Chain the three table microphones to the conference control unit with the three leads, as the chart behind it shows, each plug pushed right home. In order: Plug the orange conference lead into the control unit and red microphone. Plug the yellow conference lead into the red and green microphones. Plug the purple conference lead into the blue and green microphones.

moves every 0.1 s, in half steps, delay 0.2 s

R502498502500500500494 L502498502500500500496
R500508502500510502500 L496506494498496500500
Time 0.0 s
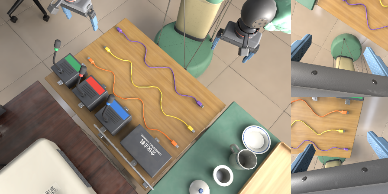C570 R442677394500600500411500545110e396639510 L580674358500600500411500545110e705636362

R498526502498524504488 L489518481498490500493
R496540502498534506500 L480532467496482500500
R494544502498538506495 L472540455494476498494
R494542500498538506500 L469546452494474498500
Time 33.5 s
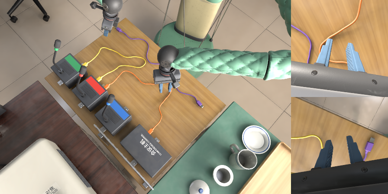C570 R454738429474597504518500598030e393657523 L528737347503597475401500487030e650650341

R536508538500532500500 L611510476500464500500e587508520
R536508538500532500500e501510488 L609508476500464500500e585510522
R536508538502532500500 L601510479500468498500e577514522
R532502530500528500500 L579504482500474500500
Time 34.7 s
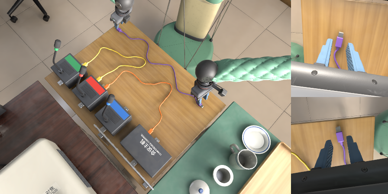C570 R469742444479596516562500579030e393661521 L572742337515597480420500440030e685653349

hold
hold
hold
R500522502e502506492 L500522502e492504494
R498546504500500498500e501516490 L500546502500498500500e482524491
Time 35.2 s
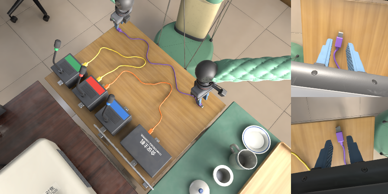C570 R469742444479596516562500579030e393661521 L572742337515597480420500440030e685653349

R496554504e502520492 L498554502e480532491
R496546504 L498546502e478524491
R498526502 L500526502498500500500e484516495
R502506502
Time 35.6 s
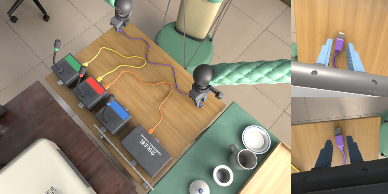C570 R468751444480597516562499579030e393664521 L571751337516597480420500440030e683657348

hold
R502496500500500500470 L502496502500500500470
hold
hold
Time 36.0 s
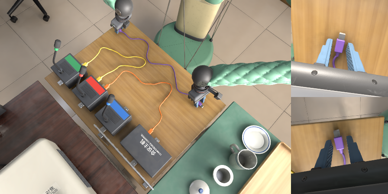C570 R468753445480597516562500579030e393666521 L571753337516597479420500440030e682658348

hold
hold
hold
R489478489498486500500 L490468499500512500500
R477460475498472500500 L478440497500526500500
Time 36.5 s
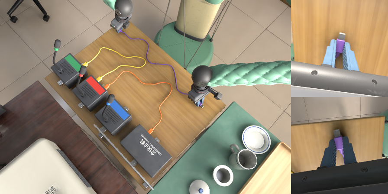C570 R468753445480597517562499579015e393666521 L571753337516597479420500440015e682658348

R468458470500464500500 L466424498500534500500
R464468468500464502500 L460432496500536500500
R462478462500462502500 L446444493500538500500
R462486462500464500500 L436466493500536500500e449482485
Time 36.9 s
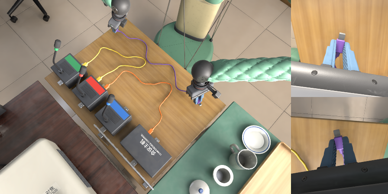C570 R463747439478597512545500589015e392663522 L566742336512597477410500456015e681654348

R460490458500462500500 L423482492500538500500e435486481
R460492458498462500500e500488496 L417494490500538502500e429496482
R462494460498462500500 L415498492498538502500
R464494460498464500500 L417498492498538502500
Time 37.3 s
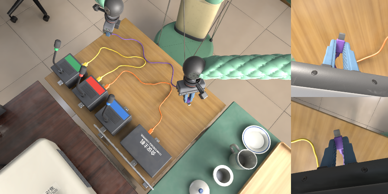C570 R455745432475597506523499597015e392661524 L553736335506597475402500478015e672649346

R462494458500462502500 L415496492500538500500
R462494458500462502500 L417496492500538500500
R462494458498462500500 L415496492500538502500
R462494458498464500500e500494494 L415498492500538502500e427506492
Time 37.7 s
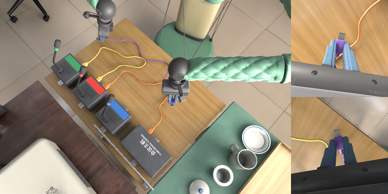C570 R447744423475597499495500600015e392659525 L535736333499597474400500506015e658649343

R462494458498464500500e501494490 L417498492498538502500
R462494458500462500500e501492486 L417496492498538502500
R464494460500462500500e500500492 L417498492500538502500
R464494460498464500500e501496486 L419498492500538500500
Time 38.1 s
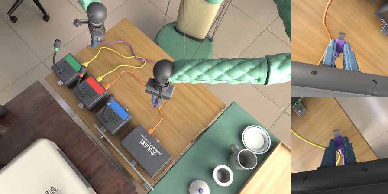C570 R437744413476597491465500594015e392658525 L514736331490596475407500537015e644649341

R464496458498462500500e501504486 L426516496500538500500
R466494460498464500500e501500484 L432524498498536502500
R470504464500470502500 L450540501500532502500
R474506469500478502500 L468536502500524502500
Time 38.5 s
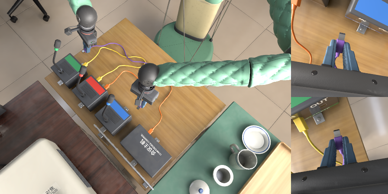C570 R430743405479597485444501583015e392657525 L499737329485597479418500558015e631651341

R487506485500488500500 L490524503
R496498496
L502496504
R502496502
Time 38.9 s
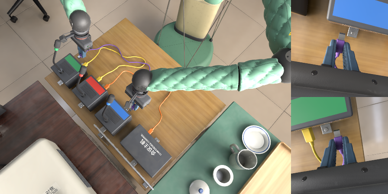C570 R424745398482597482431500572015e393657523 L491745329481596482430500571015e624657341

hold
hold
R502498500 L504498500500502500500
hold
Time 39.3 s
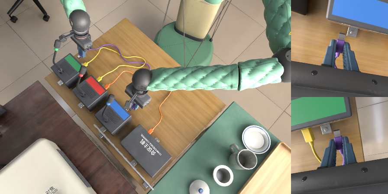C570 R424745399482597482431501572015e393657523 L491745330481596482430500571015e624657341

hold
hold
R500496498 L500496500
R498496494 L496498496
R496494492 L494498494
